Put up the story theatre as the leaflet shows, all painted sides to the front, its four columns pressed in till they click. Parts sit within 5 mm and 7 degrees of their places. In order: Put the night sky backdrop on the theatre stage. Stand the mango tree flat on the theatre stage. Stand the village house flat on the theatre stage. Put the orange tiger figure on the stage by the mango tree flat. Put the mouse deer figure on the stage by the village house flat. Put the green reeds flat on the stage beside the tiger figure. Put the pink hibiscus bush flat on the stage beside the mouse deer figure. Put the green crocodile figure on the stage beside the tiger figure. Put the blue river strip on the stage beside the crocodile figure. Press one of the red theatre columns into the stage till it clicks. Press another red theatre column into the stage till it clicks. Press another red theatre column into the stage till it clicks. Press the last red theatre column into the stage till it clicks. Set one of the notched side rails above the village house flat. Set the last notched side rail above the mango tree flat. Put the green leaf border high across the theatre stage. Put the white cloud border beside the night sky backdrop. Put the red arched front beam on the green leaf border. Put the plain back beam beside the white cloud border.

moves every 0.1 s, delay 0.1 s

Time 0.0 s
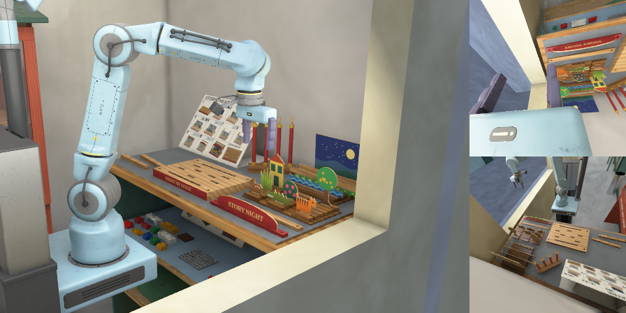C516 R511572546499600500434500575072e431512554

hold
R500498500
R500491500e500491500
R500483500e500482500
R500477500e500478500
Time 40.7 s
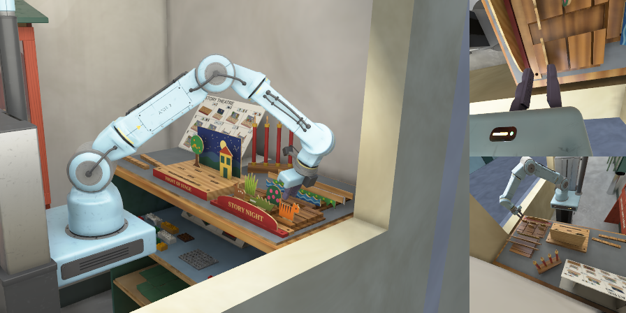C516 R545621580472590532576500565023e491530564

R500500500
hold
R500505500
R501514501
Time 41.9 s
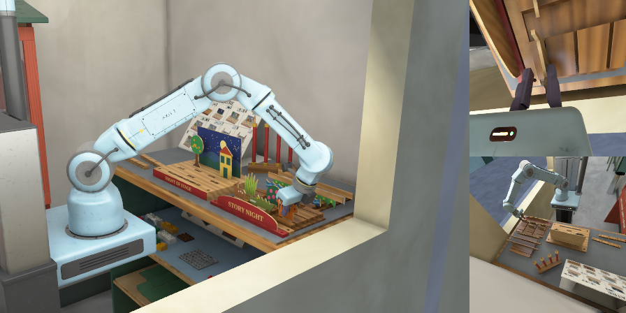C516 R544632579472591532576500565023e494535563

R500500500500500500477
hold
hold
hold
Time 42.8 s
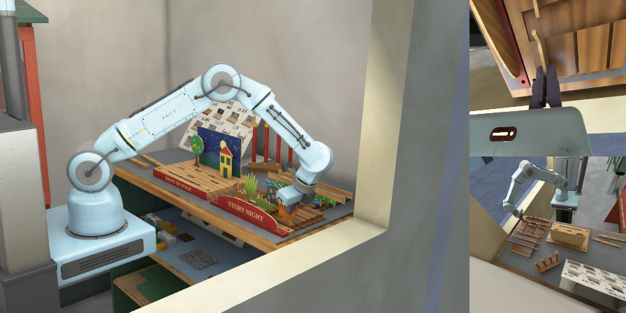C516 R544632579472591532576500565002e494535563

R500479500
R500469500
R499463501
R493457508500500499500
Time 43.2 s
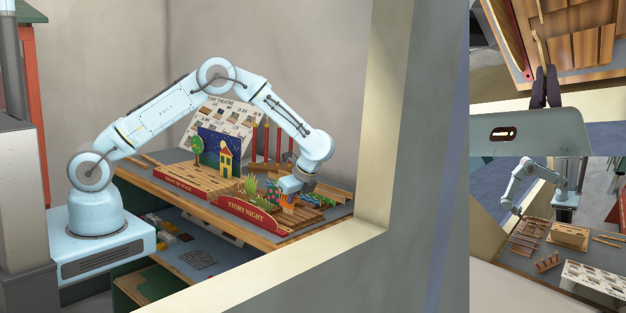C516 R544620579473591532576500565002e489529563

R487456516501500498500
R478467528502500498500
R471482538503500498500
R467496542503500497500
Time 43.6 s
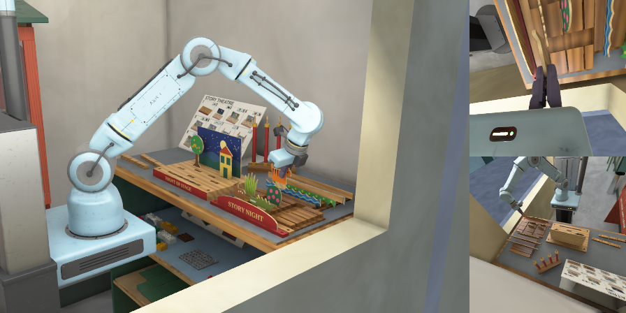C516 R535606591476591535576496564002e478517568

R466504543503500496500
R466507543503500496500
R466508543503499497500
R466508543503499497500
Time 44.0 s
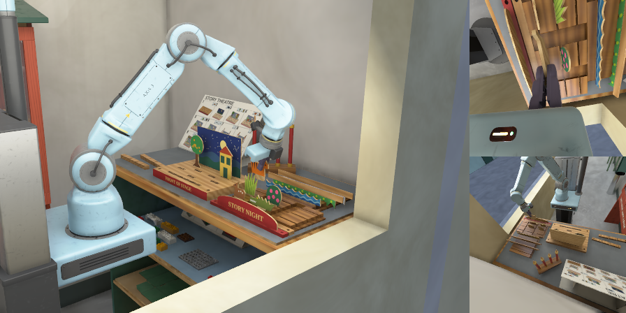C516 R520608610481590539576489565002e468510575

R467508542503500497500
R466508543504500496500
R467507542504500496500
R466507543503500497500e489496512
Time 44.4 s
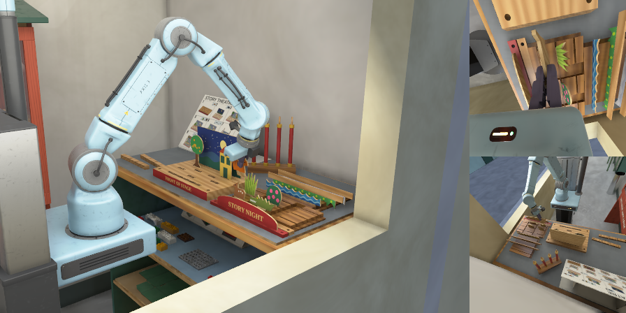C516 R505612629486589543575481564002e461507581

R466508543503500497500
R466508543503500496500
R466508542503500496500
R466508543503500496500
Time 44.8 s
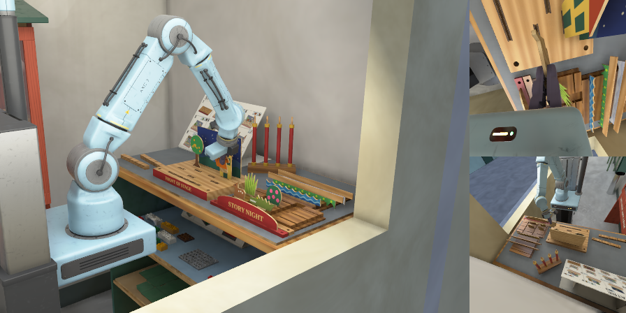C516 R490615648491588547573474563002e457507588

R467507542503500497500
R466507542503500497500
R466508543504500496500
R467508542504500496500
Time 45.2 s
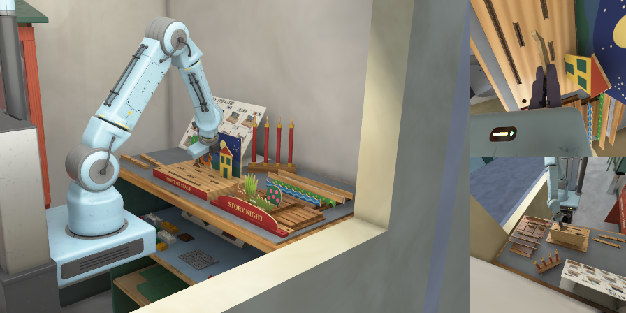C516 R475619667495586551572467561002e455510596

R470508538503500497500
R478512528502500498500
R487515517
R496510507501500500500
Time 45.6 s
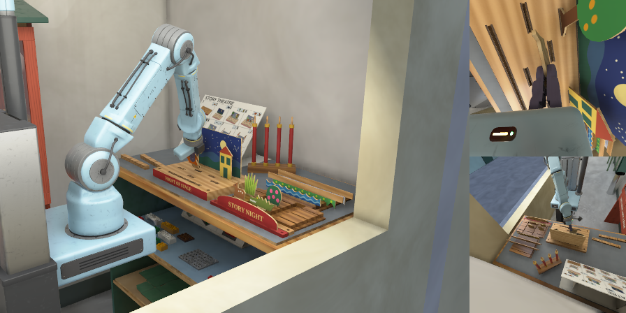C516 R465624679498584554571463560002e462517601

hold
hold
hold
R506503504
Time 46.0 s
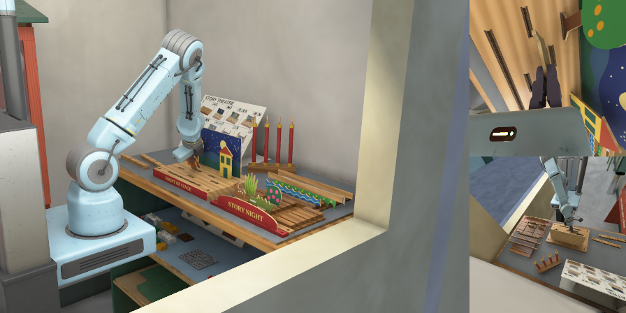C516 R464625680498584554571463560002e465518601

R510505508
R507505506
R502503502
R500501499
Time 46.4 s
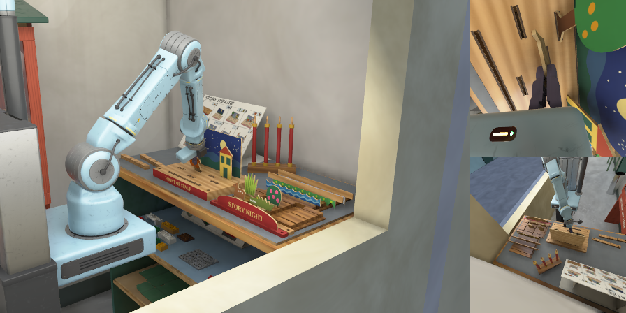C516 R467627682498584554571463560002e464520604

R498502499
R498504499498500502500
R501502500497500504500
R500498501497500504500
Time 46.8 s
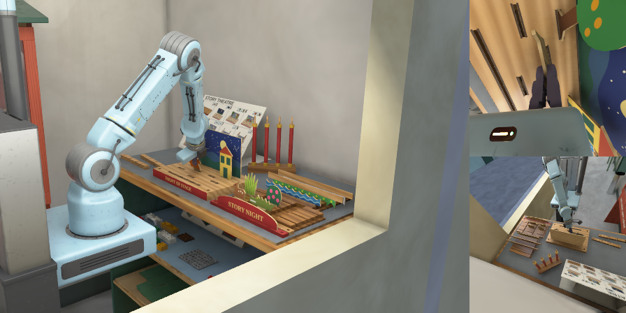C516 R467628682496585552572466561002e458518608

R500498501497500504500
R501499501497500504500
R501499502495499506500
R503499502493499508500
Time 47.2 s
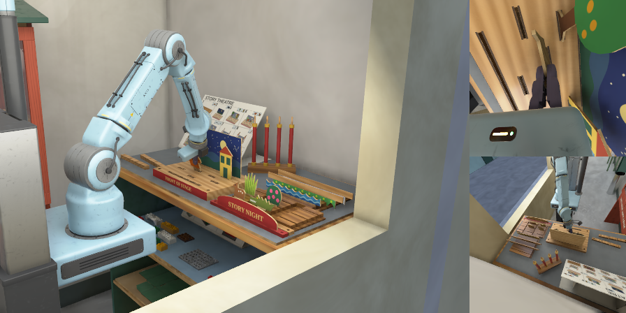C516 R468627683489587547574475563002e449518614

R503500503492500509500
R503501503491500509500
R503501503492500509500
R503502503493500509500
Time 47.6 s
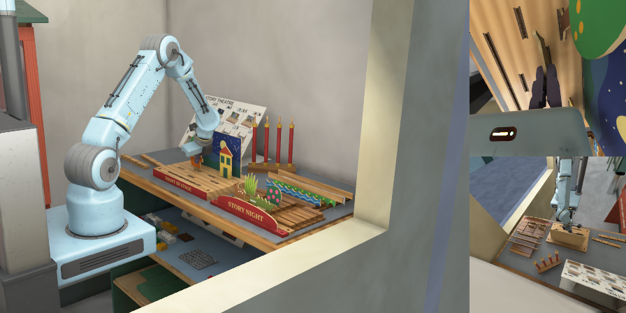C516 R469627684477590536576494565002e447522620

R502505502495500505500
R501507501498500502500
R500507500
R501506500
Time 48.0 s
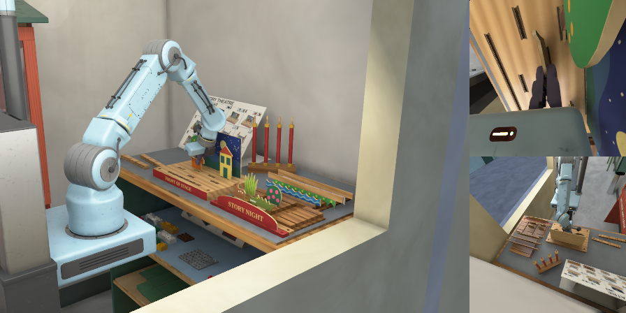C516 R470629684472591532576501565002e448525623

R500504500
hold
hold
hold
R500500500500500500510
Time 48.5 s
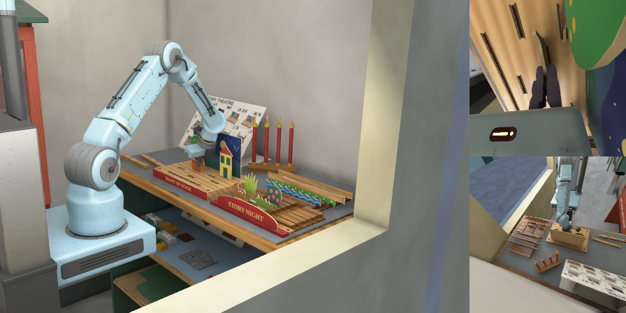C516 R470630684472591532576501565002e448526623

R500500500500500500503
R500499500
R501494501
R501487501
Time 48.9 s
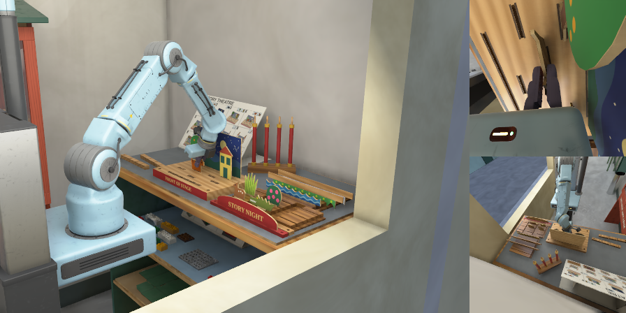C516 R470630684472591532576501565008e448525623

R501478500
R502471498500500500515
R508469487499500498500
R515473475497500497500
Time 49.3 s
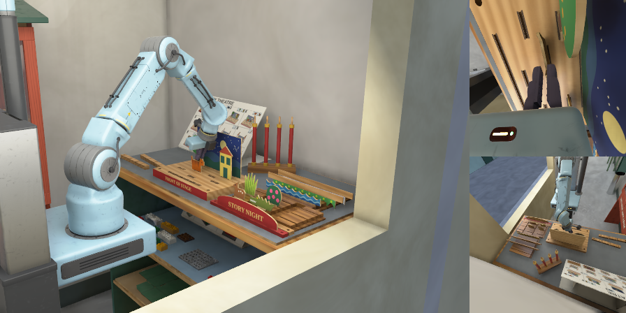C516 R471620683472591532576500565015e445519618

R522487465495500496500
R525501460494500496500
R527508458494500496500
R527508457495500495500
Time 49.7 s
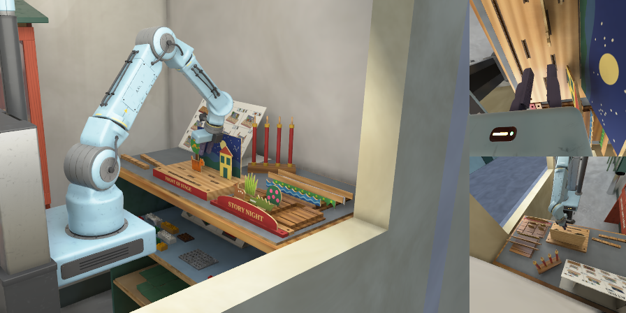C516 R481615668478594525576500565023e446514612

R527508458495500495500
R527508457494500495500
R528508457494500495500
R526507458494500495500
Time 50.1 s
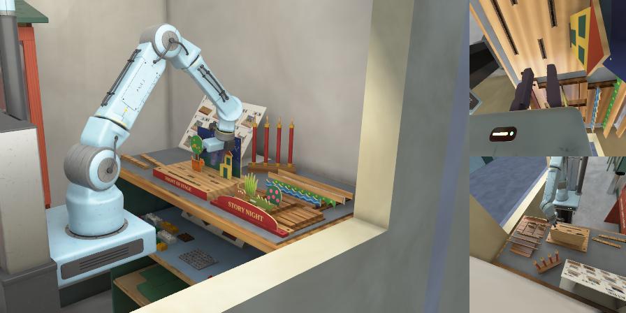C516 R493619649485597518576500565023e450513607

R525507459494500495500
R524507463495500496500
R519506471496500497500
R514504478497500497500
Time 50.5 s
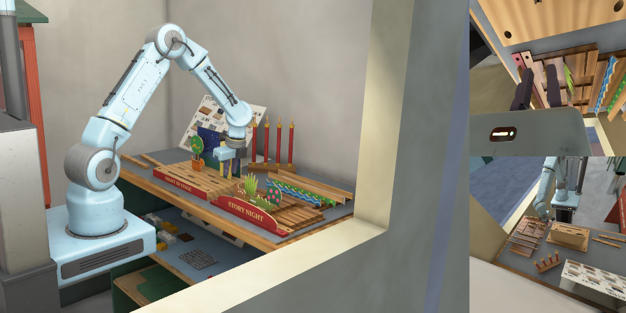C516 R503622631492599510576500565023e455514604

R507501488
hold
hold
hold
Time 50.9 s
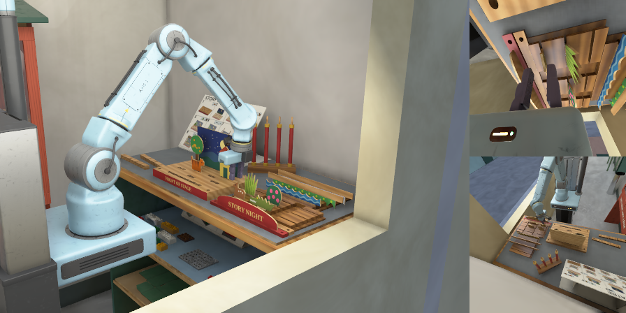C516 R506623627494599508576500565023e455514603

hold
R499509499499501501500
R498518497
R496516495
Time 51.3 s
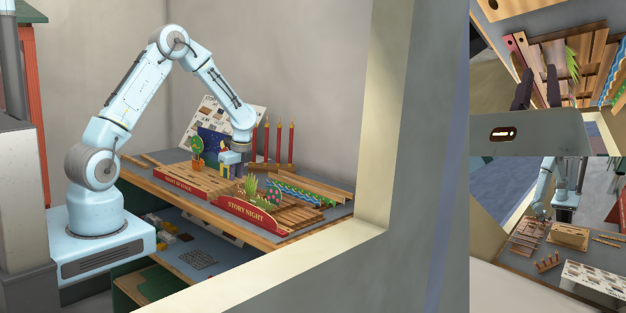C516 R506625627493599507576501565023e457516605

R494510494
R495504496
hold
hold
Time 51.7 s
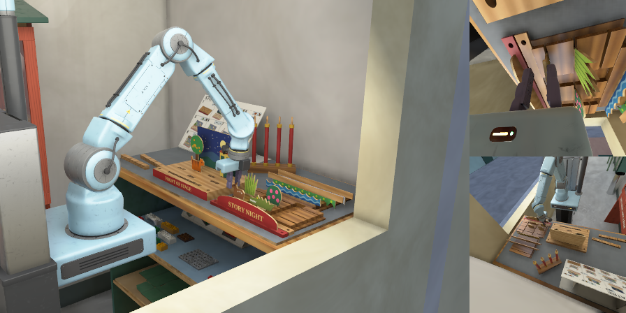C516 R504629625493599507576501565023e458516604

R500500500500500500477
hold
hold
hold
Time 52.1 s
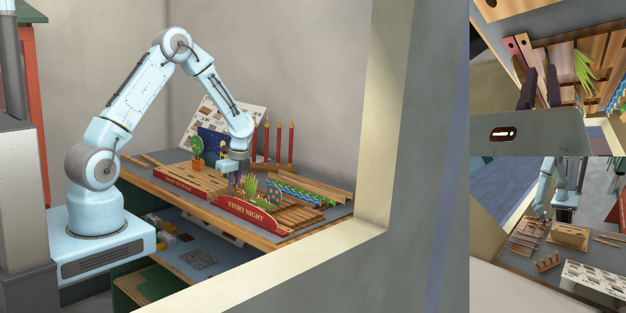C516 R504629625493599507576501565004e458516604

hold
hold
hold
hold
R500490500
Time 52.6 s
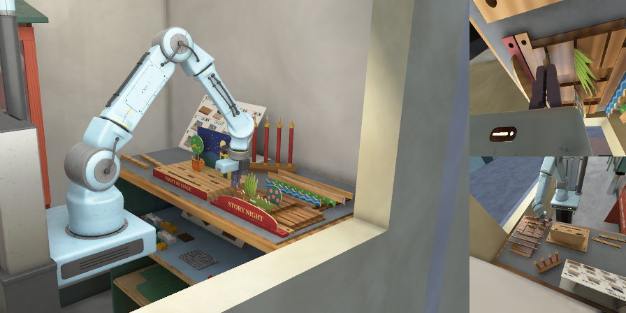C516 R504629625493599507576501565002e458516604

R500480500
R498472503
R494471509501500499500
R483482523504500495500
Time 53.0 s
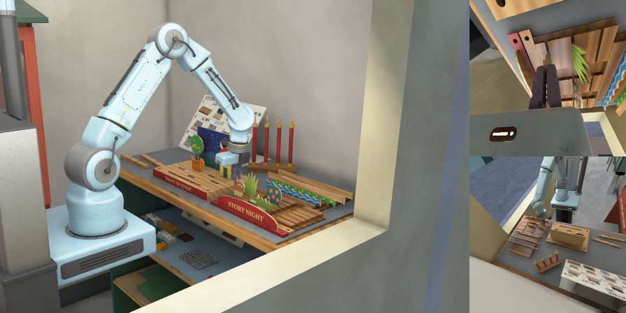C516 R503620626493599508576500565002e451510602

R473495537507500492500
R468502544507500491500
R468502545507500491500
R469501544508500491500
